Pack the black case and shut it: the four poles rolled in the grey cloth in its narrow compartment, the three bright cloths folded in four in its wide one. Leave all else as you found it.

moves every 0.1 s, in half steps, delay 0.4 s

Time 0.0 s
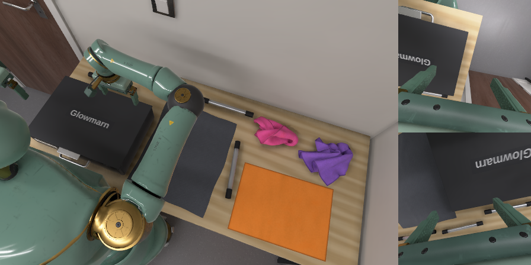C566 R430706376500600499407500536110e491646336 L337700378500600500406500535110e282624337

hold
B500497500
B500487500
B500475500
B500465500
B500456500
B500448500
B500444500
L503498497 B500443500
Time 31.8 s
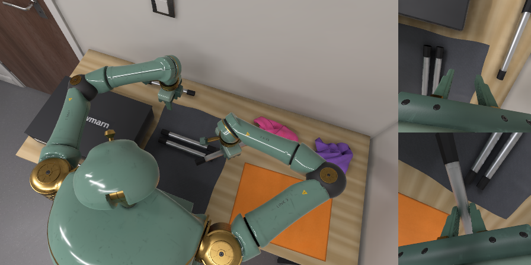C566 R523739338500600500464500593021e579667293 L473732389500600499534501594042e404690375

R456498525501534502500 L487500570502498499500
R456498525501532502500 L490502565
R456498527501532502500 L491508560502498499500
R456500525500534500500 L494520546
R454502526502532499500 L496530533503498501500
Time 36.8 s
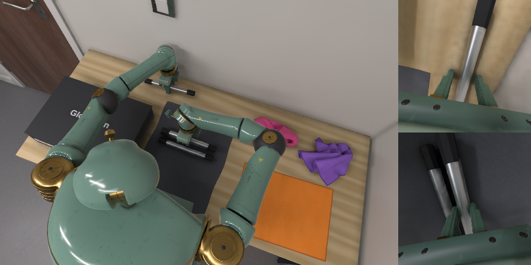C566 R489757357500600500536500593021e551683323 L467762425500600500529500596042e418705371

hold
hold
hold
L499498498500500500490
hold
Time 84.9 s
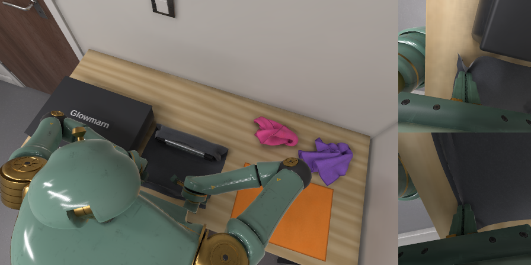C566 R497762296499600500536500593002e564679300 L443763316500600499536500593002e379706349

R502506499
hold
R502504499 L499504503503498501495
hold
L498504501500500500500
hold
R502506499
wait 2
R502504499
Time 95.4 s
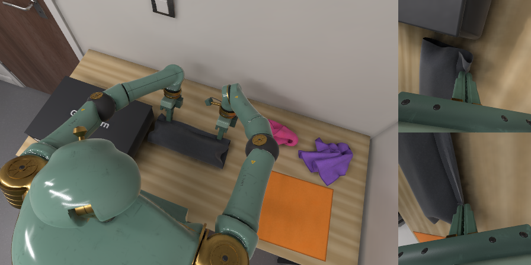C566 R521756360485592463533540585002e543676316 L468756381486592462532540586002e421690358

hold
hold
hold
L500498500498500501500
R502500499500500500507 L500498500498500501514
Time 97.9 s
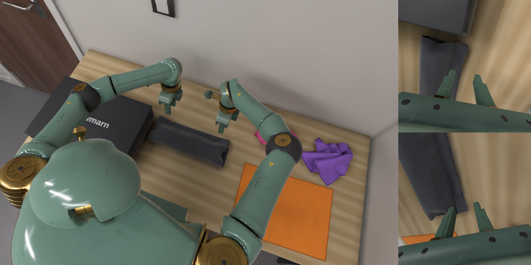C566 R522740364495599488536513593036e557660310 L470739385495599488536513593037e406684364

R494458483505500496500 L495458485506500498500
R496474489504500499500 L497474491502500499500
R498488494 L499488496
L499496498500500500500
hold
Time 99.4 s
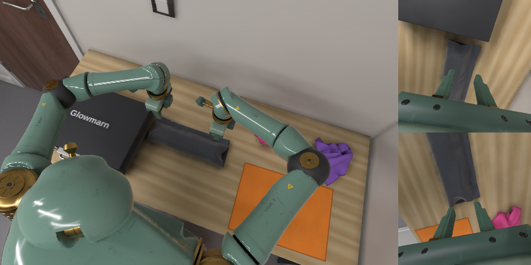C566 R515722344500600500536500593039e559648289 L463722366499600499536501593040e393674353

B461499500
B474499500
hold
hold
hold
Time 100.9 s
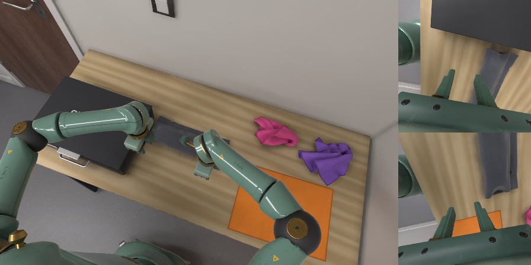C566 R505722316500600500536500593039e549648260 L451722338500600503536497593043e380674324

L430500523530500488500
L430500523530500488500
L428498524530500488500
L427498522530500488500
L429498522530500490503
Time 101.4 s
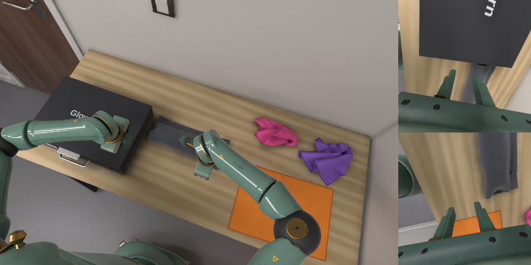C566 R505722316500600500536500593039e549648260 L434722343510596526534472590036e361677320

L429496522530498490497
L431496521530498488500
L432498517530500488494
L438500504532500487500
L444502491532500487500
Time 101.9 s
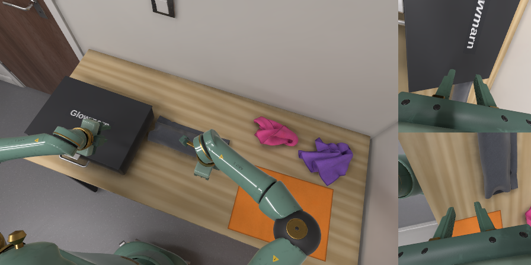C566 R505722316500600500536500593039e549648260 L413722350520581555529442576037e331678303

L449506481530500488500
L452508476530500488500
L453506473532500487500
L453506473532500489497
L455506473532500489507
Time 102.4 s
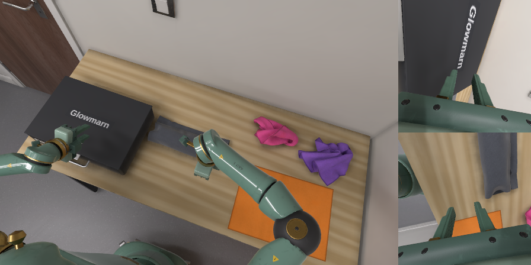C566 R505722316500600500536500593039e549648260 L396723350528560575521420556031e315669285

L454506475532500487500
L453506473532500487500
L454510471530500488497
L461522467528500489507
L470538461528500489500
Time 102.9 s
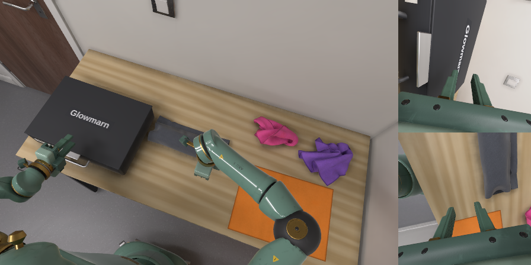C566 R505722316500600500536500593039e549648260 L384725343533535588513406533028e311662278

L478552461524500490500
L484558465519498494500
L491548480511498496500
L499532492
L499516498
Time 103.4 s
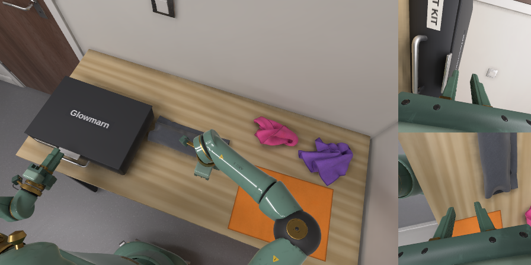C566 R505722316500600500536500593039e549648260 L374732334536507593502400507025e311667278

hold
hold
hold
L504494505500500500505
L509490509500500500507
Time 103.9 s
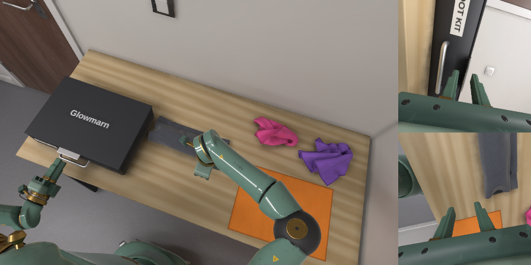C566 R505722316500600500536500593039e549648260 L372741330536500593500400500025e314680279

L514488516
L516486524
L518488528
L518490530
L512494523
L507498515
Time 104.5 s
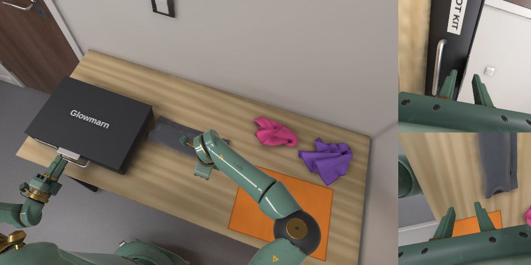C566 R505722316500600500536500593039e549648260 L374740332536500593500400500032e314680279

hold
L501498502
hold
hold
L501498502
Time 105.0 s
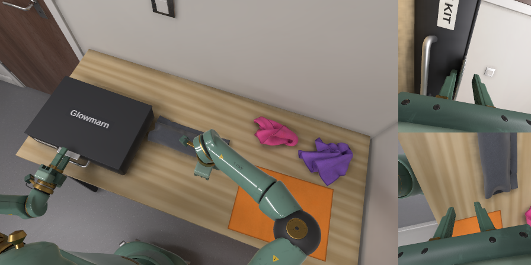C566 R505722316500600500536500593039e549648260 L377738339536500593500400500032e315680281

L501494504
L501492504503500501500
L501488504503500501500
L501486504500500500500
L503486503
L503484503500500500500
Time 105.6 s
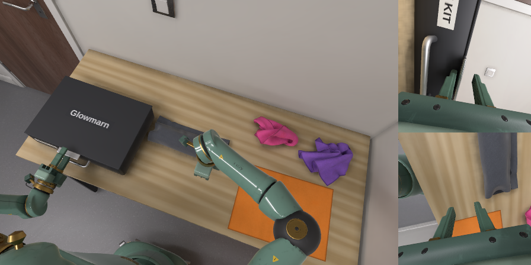C566 R505722316500600500536500593039e549648260 L377738339536501593500400501032e315680281

L503484503
L503486503
L503486503500500500500
L503484503
L503484503500502500500
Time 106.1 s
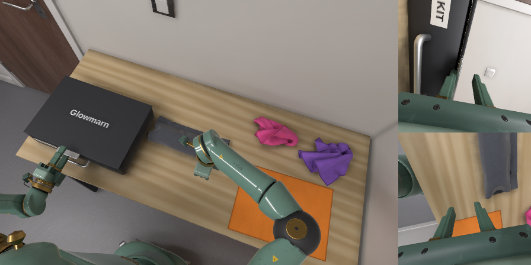C566 R505722316500600500536500593039e549648260 L378735339535502593501400502032e314677280

L503486503500502500500
L503486503500500500500
L501486502498500501500
L501486502
hold
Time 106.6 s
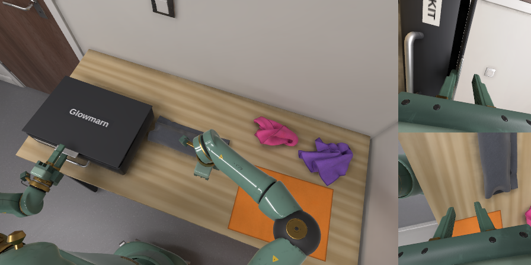C566 R505722316500600500536500593039e549648260 L378731339536504593502400503032e313674280

L500494500
hold
hold
L500496500500498500500
L500488500498498501500
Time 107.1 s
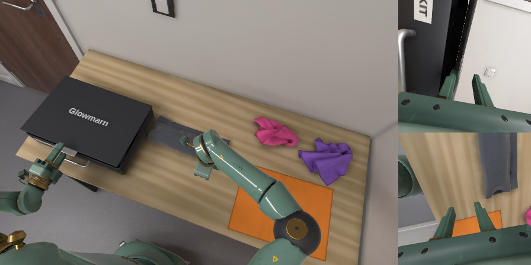C566 R505722316500600500536500593039e549648260 L378729340536505593502400505032e313671279

L500478500496500501500
L501466502494500502500
L502454506494500502500
L504448511492500503500
L508444516491500503500
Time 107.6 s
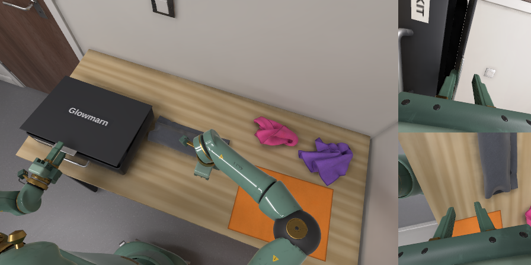C566 R505722316500600500536500593039e549648260 L378727340535507593503400507032e312669279

L510440522489500504500
L511438526489500506500e494460477
L512438530489500506500
L513440534489500504500
L515444537487500504500
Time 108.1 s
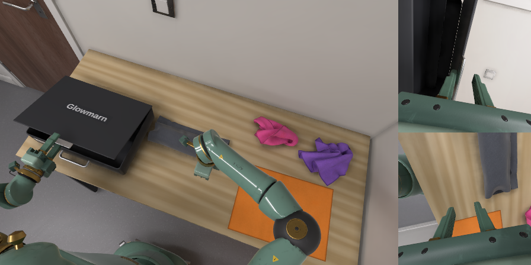C566 R505722316500600500536500593039e549648260 L379713344535517592506401516032e310656275

L515444539487500506500
L516446541489500506500
L515450546489500504500
L516452547489500504500
L518454547489500504500
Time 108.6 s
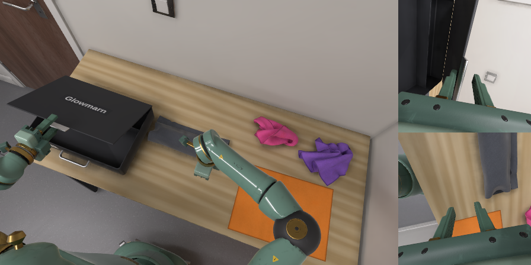C566 R505722316500600500536500593039e549648260 L382699352533529590510404527032e309649271

L518456549489500504500
L517458549489498504500
L517460551489498504500
L518462553489500504500
L520464554487500506500
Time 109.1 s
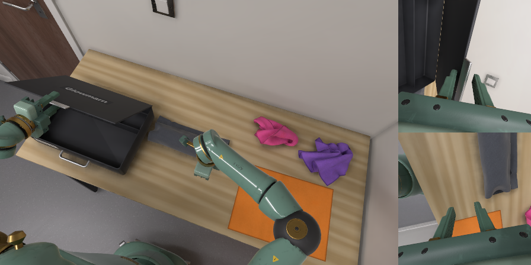C566 R505722316500600500536500593039e549648260 L387685365532540586514408538032e311651276

L523468556489500506500
L525472555489500504500
L525474555489500504500
L524478553489500504500
L521482550491500503500
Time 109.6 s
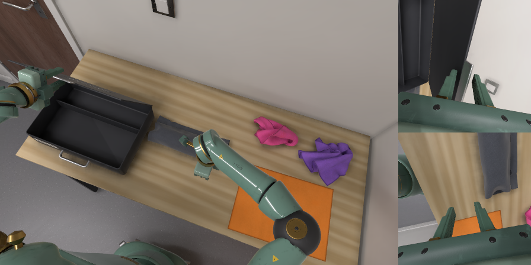C566 R505722316500600500536500593039e549648260 L392675380530552580519415549032e321673293

L517486545492498503500
L516490541493498504500
L514492535495500504500
L512494530496500501500
L506496517498498501500
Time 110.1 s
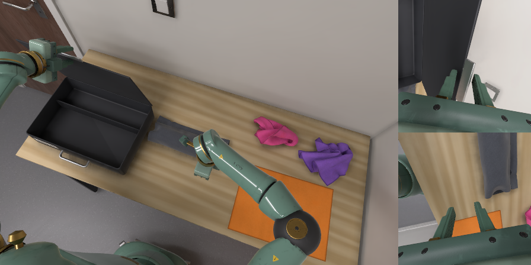C566 R505722316500600500536500593039e549648260 L399669396528563572522422559032e342675312

hold
hold
hold
hold
L503500501
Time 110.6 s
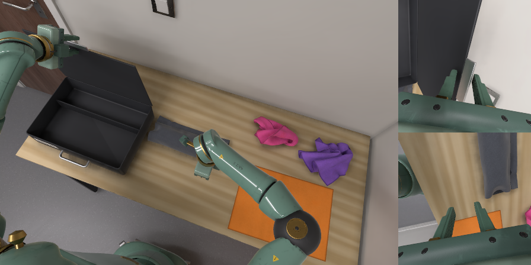C566 R505722316500600500536500593039e549648260 L401668402526566570523425562032e350672317

L504498505498502501500
L504498507
L505498509498500501500
L505498509498500501500
L505498509
L505500509498500501500
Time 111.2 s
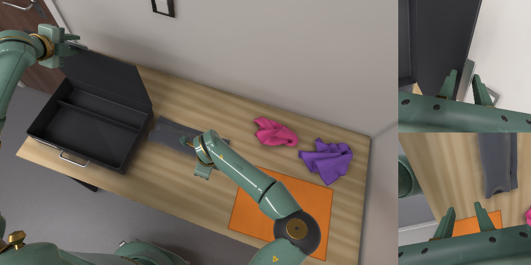C566 R505722316500600500536500593039e549648260 L402668403527567569524426562032e351672317

L503500509
L503498509498500501500
L505496509
L505498509498500501500
L503498509
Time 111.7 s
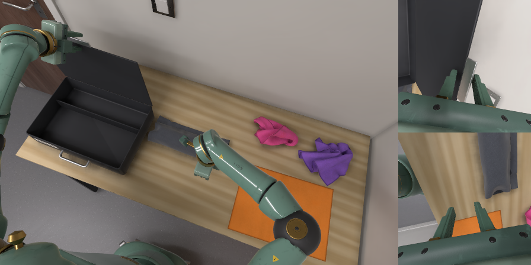C566 R505722316500600500536500593039e549648260 L403668406526568568524427564032e354671319

L503498509499500503500
L503498509
L505500509498500501500
L505500509
L505500509498500501500
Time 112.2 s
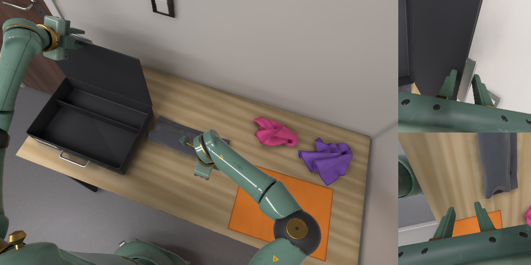C566 R505722316500600500536500593039e549648260 L404668408526570567525429565032e358669321

L503498509
L503498509498500501500
L505500509
L505500509498500501500
L503500509
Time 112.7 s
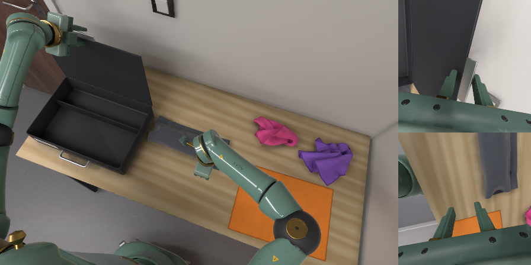C566 R505722316500600500536500593039e549648260 L405668411525572565526430567032e361668322

L503498509
L503498509498500501500
L503498509
L505500509
L504500507500500500500
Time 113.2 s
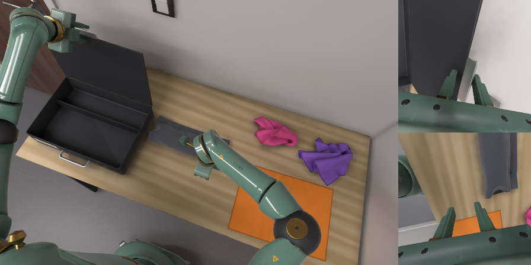C566 R505722316500600500536500593039e549648260 L406668414525573564526432568032e365665323

L504500507498500501500
L503500509
L503500509
L503500509
L505500509498500501500
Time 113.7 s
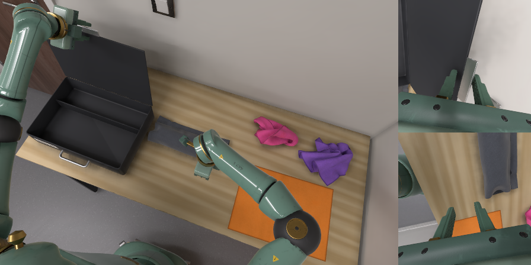C566 R505722316500600500536500593039e549648260 L407668417525574563527433569032e369663324

L505500509
L505500509
L503500509
L503500509
L503502509
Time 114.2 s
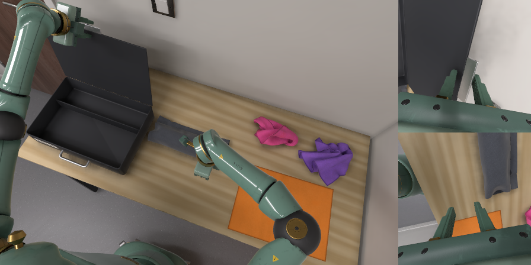C566 R505722316500600500536500593039e549648260 L409669420524575561527434570032e374660325

L505502509
L505500509499500503500
L499498498500500500500
L498498494
hold
